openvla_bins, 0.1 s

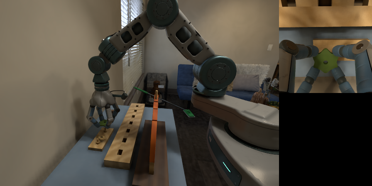R -160 133 619, -2 94 34, -81 19 -56, 44, tips 0 -31 156, 32 0 156, 0 31 156, -31 0 156. Base. Camera 405, 1 -94 -34

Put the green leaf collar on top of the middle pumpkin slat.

133 112 120 128 128 128 46 128 128 128 128 128 128 128 128 128 128 128 128 128 128 128
